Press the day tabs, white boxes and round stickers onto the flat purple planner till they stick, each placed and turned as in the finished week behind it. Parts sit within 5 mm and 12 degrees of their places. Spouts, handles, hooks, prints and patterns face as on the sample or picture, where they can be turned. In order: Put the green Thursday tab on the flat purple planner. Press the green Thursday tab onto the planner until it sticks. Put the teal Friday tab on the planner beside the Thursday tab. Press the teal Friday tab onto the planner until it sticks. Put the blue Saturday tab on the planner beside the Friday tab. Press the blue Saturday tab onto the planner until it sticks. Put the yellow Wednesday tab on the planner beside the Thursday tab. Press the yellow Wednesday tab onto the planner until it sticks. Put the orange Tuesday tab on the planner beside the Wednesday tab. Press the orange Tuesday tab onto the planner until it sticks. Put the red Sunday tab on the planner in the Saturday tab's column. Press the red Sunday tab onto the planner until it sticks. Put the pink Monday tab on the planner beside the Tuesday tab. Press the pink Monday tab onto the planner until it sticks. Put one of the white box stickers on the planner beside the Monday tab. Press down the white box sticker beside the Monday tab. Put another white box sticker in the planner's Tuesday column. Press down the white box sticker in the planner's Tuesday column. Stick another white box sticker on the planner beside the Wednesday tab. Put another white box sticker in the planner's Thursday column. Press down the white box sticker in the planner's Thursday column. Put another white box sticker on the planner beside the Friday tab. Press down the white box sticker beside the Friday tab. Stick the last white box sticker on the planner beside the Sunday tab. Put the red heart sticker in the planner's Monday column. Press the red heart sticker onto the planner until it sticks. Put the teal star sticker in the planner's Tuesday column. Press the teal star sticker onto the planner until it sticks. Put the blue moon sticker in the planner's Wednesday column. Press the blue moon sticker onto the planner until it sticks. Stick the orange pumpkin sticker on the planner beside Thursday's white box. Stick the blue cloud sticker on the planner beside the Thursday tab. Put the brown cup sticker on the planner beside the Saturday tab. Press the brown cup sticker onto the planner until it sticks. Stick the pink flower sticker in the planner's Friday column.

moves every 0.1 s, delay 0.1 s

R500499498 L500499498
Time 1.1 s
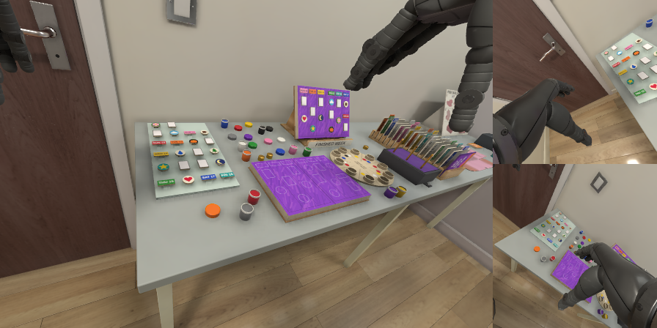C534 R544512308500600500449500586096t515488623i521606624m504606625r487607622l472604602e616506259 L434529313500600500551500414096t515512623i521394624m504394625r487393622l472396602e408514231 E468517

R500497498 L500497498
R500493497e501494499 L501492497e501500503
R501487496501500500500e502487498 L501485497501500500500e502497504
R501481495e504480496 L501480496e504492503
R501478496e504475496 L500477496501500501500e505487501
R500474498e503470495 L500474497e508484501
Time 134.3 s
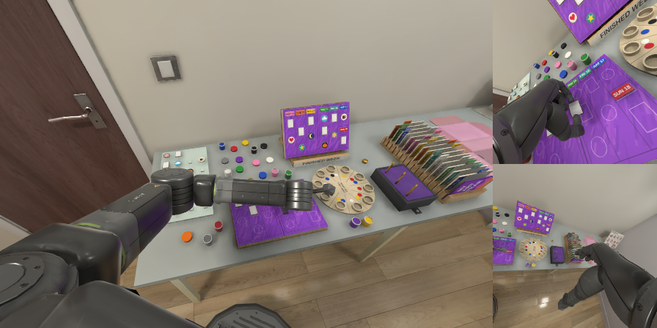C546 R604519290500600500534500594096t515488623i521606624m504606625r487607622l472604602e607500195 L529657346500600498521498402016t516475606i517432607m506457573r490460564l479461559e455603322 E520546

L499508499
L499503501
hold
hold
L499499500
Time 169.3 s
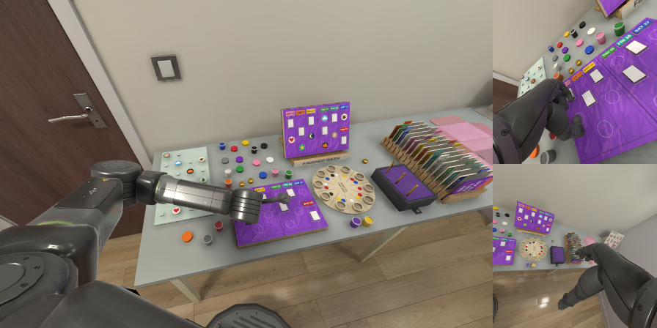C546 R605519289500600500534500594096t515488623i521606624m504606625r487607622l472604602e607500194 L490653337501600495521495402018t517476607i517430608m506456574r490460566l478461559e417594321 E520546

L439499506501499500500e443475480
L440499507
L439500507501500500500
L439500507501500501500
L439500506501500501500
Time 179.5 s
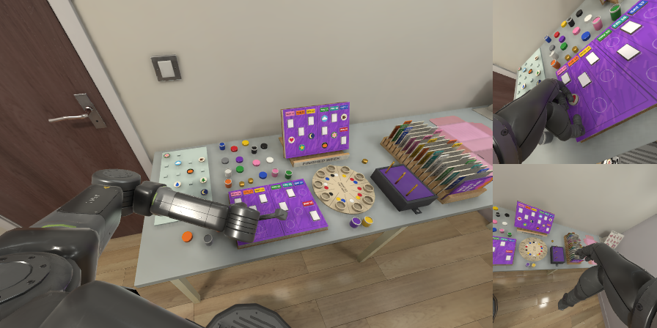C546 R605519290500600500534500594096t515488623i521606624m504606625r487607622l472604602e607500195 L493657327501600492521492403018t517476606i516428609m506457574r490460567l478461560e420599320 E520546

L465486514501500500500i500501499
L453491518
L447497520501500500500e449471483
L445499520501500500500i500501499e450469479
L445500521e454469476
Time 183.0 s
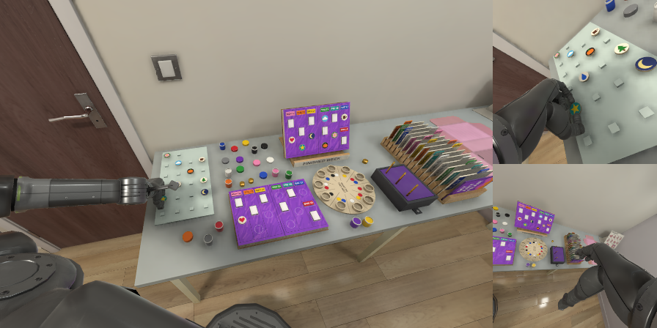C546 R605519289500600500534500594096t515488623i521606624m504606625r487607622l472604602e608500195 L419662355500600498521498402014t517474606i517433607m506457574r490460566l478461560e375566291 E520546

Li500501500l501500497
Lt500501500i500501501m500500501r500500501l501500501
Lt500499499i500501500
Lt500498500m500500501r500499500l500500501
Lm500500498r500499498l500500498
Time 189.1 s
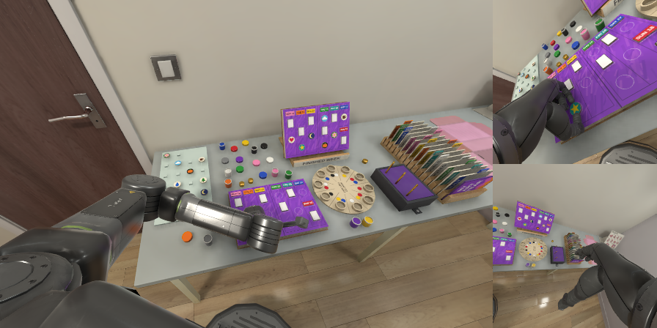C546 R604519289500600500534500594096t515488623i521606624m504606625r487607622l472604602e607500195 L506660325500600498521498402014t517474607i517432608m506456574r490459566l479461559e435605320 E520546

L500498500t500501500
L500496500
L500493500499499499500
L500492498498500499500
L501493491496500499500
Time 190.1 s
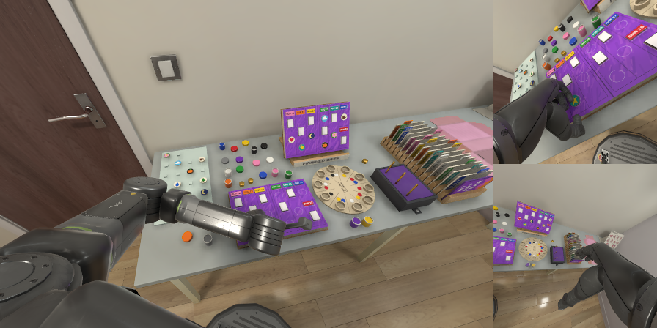C546 R604519289500600500534500594096t515488623i521606624m504606625r487607622l472604602e607500195 L507658319501600492521491403017t517476607i517430607m506456575r490459566l479461560e435606319 E520546

L499505500
L499504501
Li500499501
hold
hold
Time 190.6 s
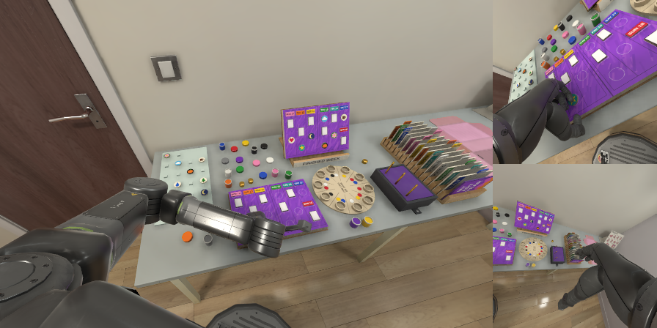C546 R605519290500600500534500594096t515488623i521606624m504606625r487607622l472604602e607500195 L507660320502600492521492403017t517476607i517431606m506456575r490459566l479461560e436606319 E520546

L499497500i499498503
L497491502
L489486510i499498502
L478484519500500500500i500500499
L466488529501500500500i500501499e462479505
L459494534502500500500e455476501
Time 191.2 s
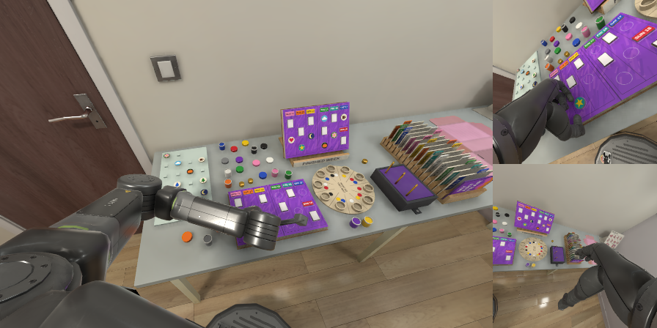C546 R604519290500600500534500594096t515488623i521606624m504606625r487607622l472604602e607500195 L502654324501600492521492403018t517476607i517429608m506456575r490459566l479461560e427601320 E520546

L456498537e453476497
L455499538501500500500e454476493
L455500539502500500500e457477490
L456499538e461477488
L456499537502500501500e465478487
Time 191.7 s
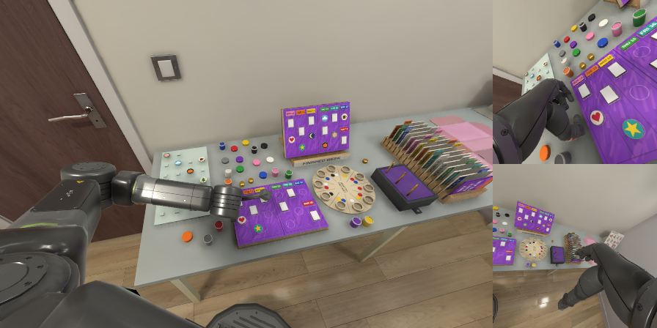C546 R605519289500600500534500594096t515488623i521606624m504606625r487607622l472604602e607500194 L480654342501600495521495402018t517476607i517430608m506456575r490459566l479461560e405589317 E520546

L456500537e469479487
L459502536502500500500
L462504533
L470511525
L480516517501500501500
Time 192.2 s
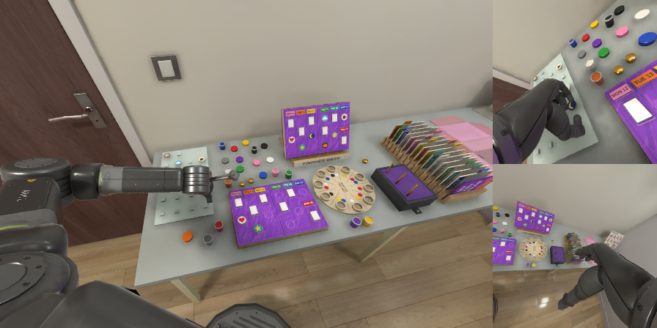C546 R605519289500600500534500594096t515488623i521606624m504606625r487607622l472604602e607500194 L460655360501600497521497402018t517476607i517430608m506456575r490459566l479461560e393581311 E520546

L491517508
L497513503501500500500
L501508500
L501504499
hold
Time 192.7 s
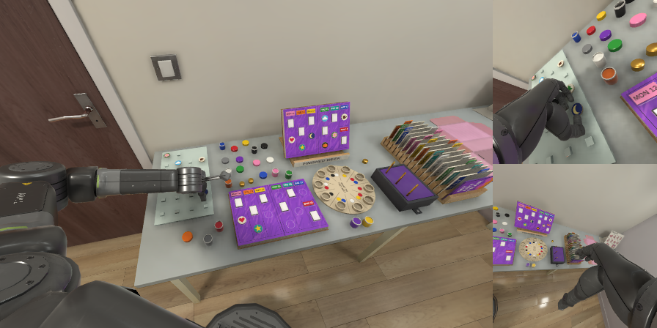C546 R605519289500600500534500594096t515488623i521606624m504606625r487607622l472604602e607500194 L456661363500600498521498402018t517476607i517430608m506456575r490459566l479461560e393583310 E520546

L500500500
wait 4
L501499500
hold
hold
hold
Lt500495500i501505500
Lt500498499i501502499m500500499r500500499l500500499
Lt500499500i500502500m500500499r499500500l499500500
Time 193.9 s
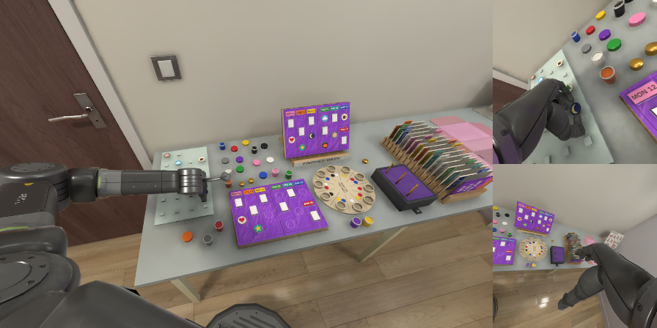C546 R605519289500600500534500594096t515488623i521606624m504606625r487607622l472604602e607500194 L457662363500600498521498402015t517474607i517432608m506456574r490459566l479461560e394583310 E520546

Li500501500l499500500
Li500502500m500500499r500500499l500500499
Lm500500498r500500498l501500498
Lt500498500i500501500m500500501r500500501l501500500
Lt500498499i500501499m500501500r500501500l501500500
Lt500498500i500501500m500500502r500500502l500500501
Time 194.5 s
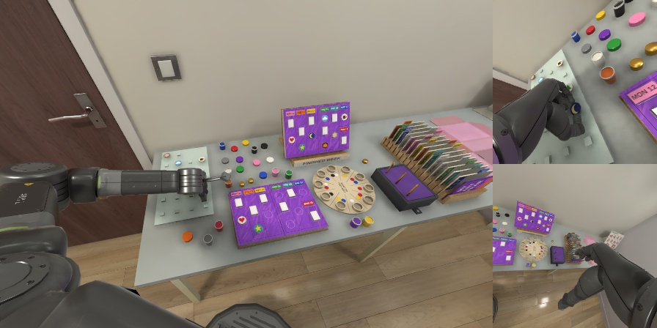C546 R605519289500600500534500594096t515488623i521606624m504606625r487607622l472604602e607500194 L457662363500600498521498402013t517474607i518434608m506456573r490460565l479461559e394583310 E520546

Lt500499499m499500500r500500499
Li500501500m500500499l500500499
Lt500498500i500502500m500500498r500500498
L500499500m500500497r500500498l500499498
L500497500
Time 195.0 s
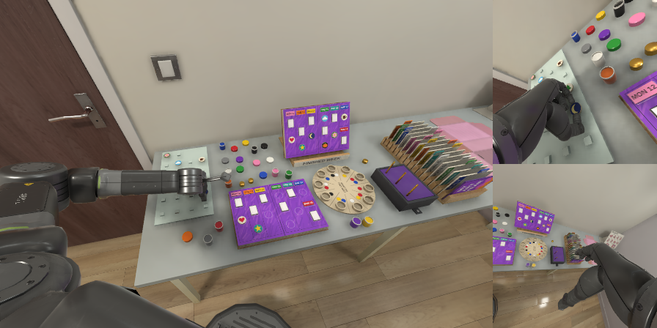C546 R605519289500600500534500594096t515488623i521606624m504606625r487607622l472604602e607500195 L457662363500600498521498402012t517473606i517435608m506457573r490460565l479461558e394583310 E520546

L500495500
L500493500
L500492500i500500499
L500489500m500500501
L500490501i500499500
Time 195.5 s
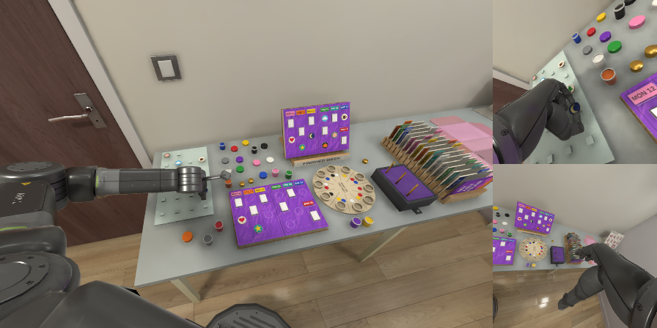C546 R605519289500600500534500594096t515488623i521606624m504606625r487607622l472604602e607500195 L456659363500600498521498402009t517471607i518436607m506457570r490460563l478460557e393582310 E520546

Lr500500501l501501501
Lm500500501
hold
Lm500500501
L501498499
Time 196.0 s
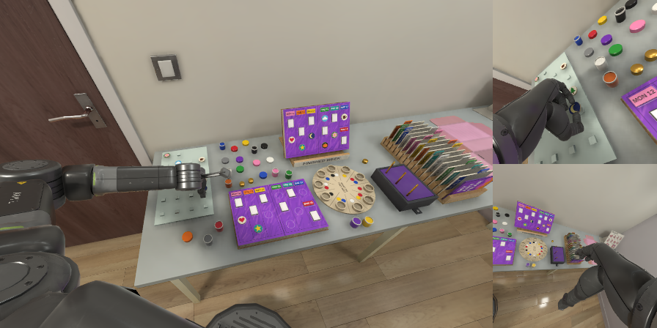C546 R605519289500600500534500594096t515488623i521606624m504606625r487607622l472604602e607500194 L456657363500600498521498402010t517471607i518435608m506457572r490460564l479461558e393582310 E520546

L503494498
L508490497r500500501
L520491492m500500501l500500501e511502509
L534494486e520508514
L546496481e530515518
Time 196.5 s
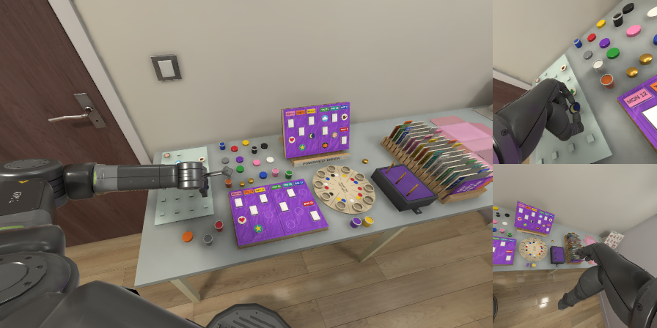C546 R605519289500600500534500594096t515488623i521606624m504606625r487607622l472604602e608500195 L462654361500600498521498402010t517471607i518435608m506457573r490460565l479461558e396583313 E520546

L553498479e538520519
L556499477e544522519
L556500477e547521517
L555500477e551520515
L555500477e552519512
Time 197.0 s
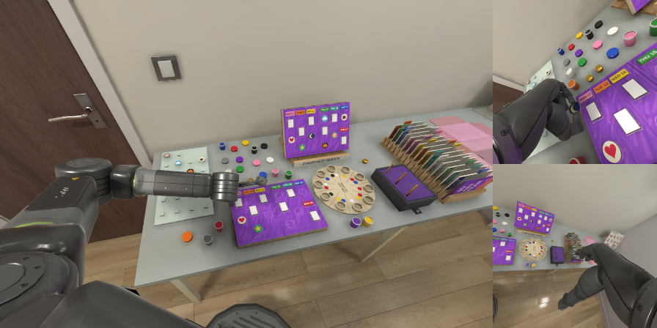C546 R605519290500600500534500594096t515488623i521606624m504606625r487607622l472604602e607500194 L488654350500600498521498402010t517471607i518435608m506457573r490460565l479461559e417593322 E520546

L553500477e553518508
L550501479e551516504
L541505483e543513500
L530510487e532511498
L516513492
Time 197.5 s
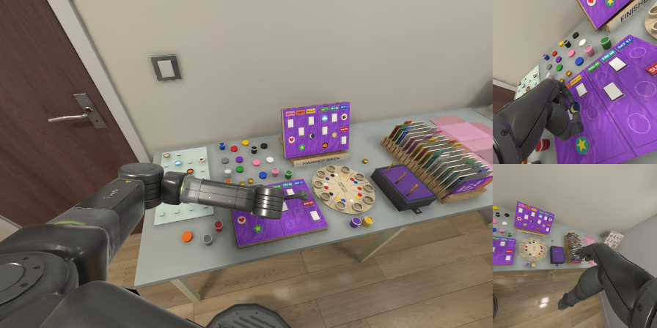C546 R604519290500600500534500594096t515488623i521606624m504606625r487607622l472604602e607500195 L512655340500600498521498402010t517471607i518435608m506457573r490460565l479461559e440600323 E520546

L505512497
L500508500
hold
L499501500
hold
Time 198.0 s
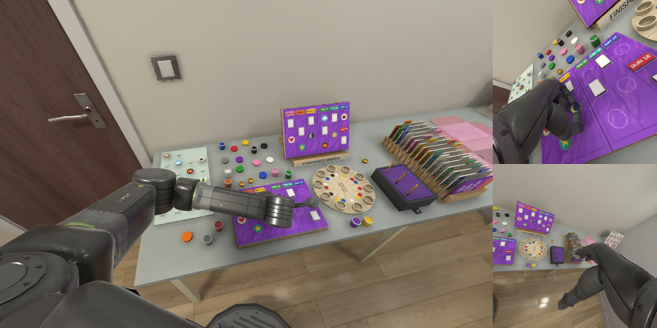C546 R604519289500600500534500594096t515488623i521606624m504606625r487607622l472604602e607500195 L515659338500600498521498402010t517471607i518435608m506457573r490460565l479461559e442602322 E520546

hold
hold
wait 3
L498499501
hold
hold
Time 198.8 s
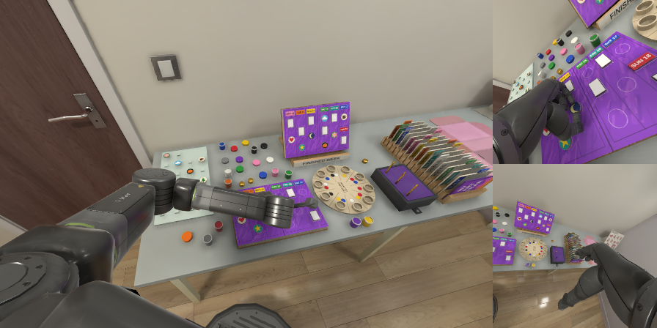C546 R604519289500600500534500594096t515488623i521606624m504606625r487607622l472604602e607500195 L515659339500600498521498402010t517471607i518435608m506457573r490460565l479461559e441602322 E520546

hold
L499501500t500501500
Lt500503500i500498500
L499501500t500504500i499496500m500499501r500500501l500500501
Lt500504500i499495500
hold
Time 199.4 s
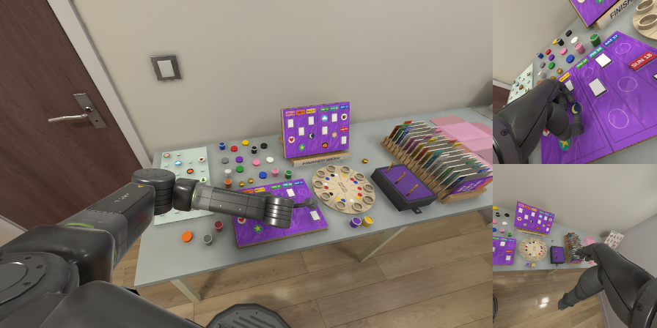C546 R604519289500600500534500594096t515488623i521606624m504606625r487607622l472604602e607500195 L515660339500600498521498402016t517475606i517432608m506456574r490460566l478461560e441602322 E520546

hold
L499498500
L499496500
L499493500499500500500
L500492498498500500500
L502493491496500499500
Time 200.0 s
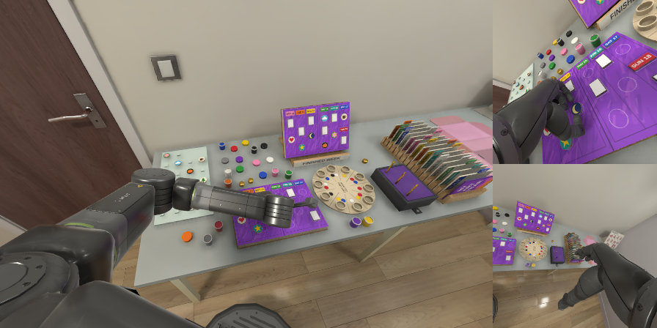C546 R604519289500600500534500594096t515488623i521606624m504606625r487607622l472604602e607500195 L515658338500600497521497402018t517476606i517430608m506456574r490460566l478461560e441602323 E520546

L503496484494500499500
L503500484
L501503491
L500506497
L499506500
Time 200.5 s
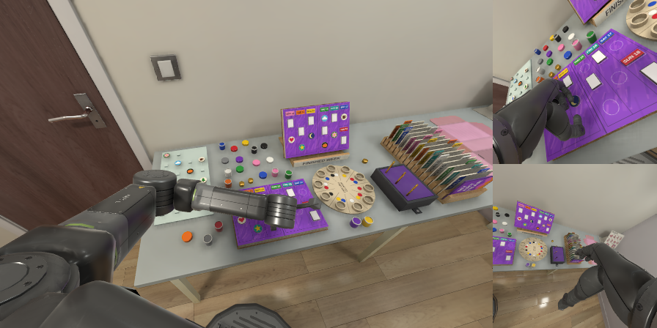C546 R604519289500600500534500594096t515488623i521606624m504606625r487607622l472604602e607500195 L516658333501600492521492403018t517476606i517430608m506456574r490460566l478461560e442603322 E520546

L499505501
L499504500
hold
hold
Li500499502
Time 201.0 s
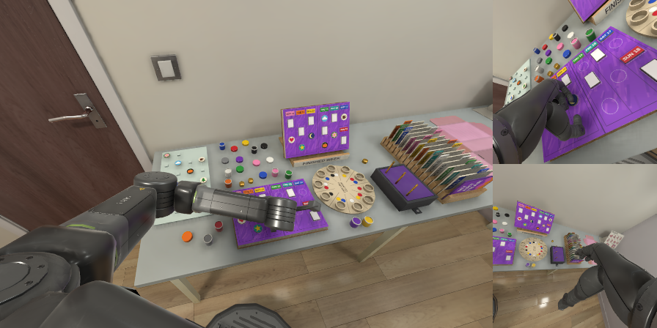C546 R604519289500600500534500594096t515488623i521606624m504606625r487607622l472604602e607500195 L516659333501600492521492403017t517476606i517431607m506456574r490460566l478461560e442604322 E520546

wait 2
L499497500
L496491502
L485485511i500499502e485488506
L473484520i499500500e472483507
L460489528i500500499e459481504
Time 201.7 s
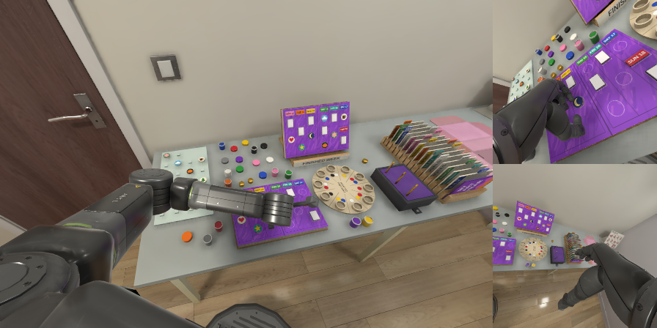C546 R604519290500600500534500594096t515488623i521606624m504606625r487607622l472604602e607500195 L511655336501600492521492403018t517476606i517429609m506456574r490460566l478461560e436600323 E520546

L453495533501500500500i500501499e454483500
L450498535e452483496
L451499535502500500500e455483493
L451499536e457481491
L450500536e460481490
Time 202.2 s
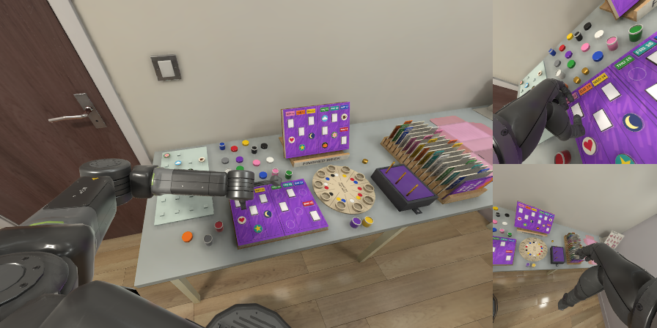C546 R605519290500600500534500594096t515488623i521606624m504606625r487607622l472604602e607500194 L487654353501600494521494402018t517476606i517430608m506456574r490460566l478461560e414591321 E520546

L451499535501500500500e464482489
L451499535502500500500e468483488
L450499537
L450500536
L451499535501500500500
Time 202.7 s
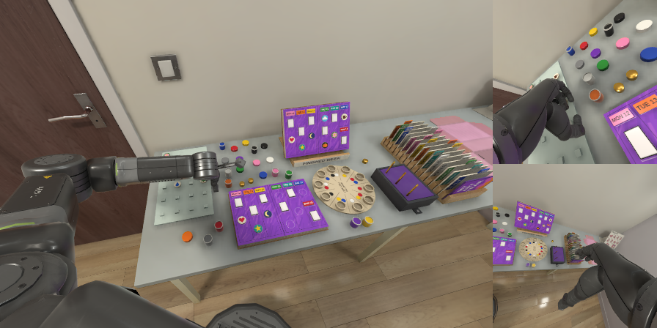C546 R604519289500600500534500594096t515488623i521606624m504606625r487607622l472604602e607500194 L463653371501600495521495402018t517476606i517430608m506456574r490460566l478461560e399583315 E520546

L451499535502500501500
L452500535
L456504532502500500500e491491495
L465511525
L476516517
